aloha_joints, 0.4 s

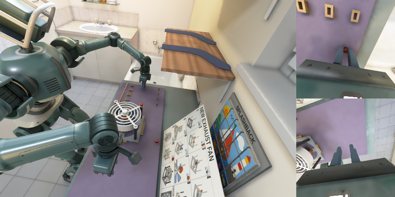R joints 116 53 -109 82 -75 94 29, 509 -344 183, 0 0 -100, -2 -100 0, 25. L joints 97 52 -108 87 -85 78 -150, 509 313 31, 0 0 -100, 6 100 0, 15. Torso joints 327. Base. Camera 622 -532 675, -6 75 -66, 99 15 7
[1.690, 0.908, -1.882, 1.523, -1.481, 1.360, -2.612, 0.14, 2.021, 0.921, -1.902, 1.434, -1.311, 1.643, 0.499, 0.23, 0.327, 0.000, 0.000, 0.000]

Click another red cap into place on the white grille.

[1.732, 0.898, -1.859, 1.595, -1.470, 1.409, -2.530, 0.00, 2.021, 0.921, -1.902, 1.433, -1.310, 1.643, 0.498, 0.23, 0.327, 0.000, 0.000, 0.000]
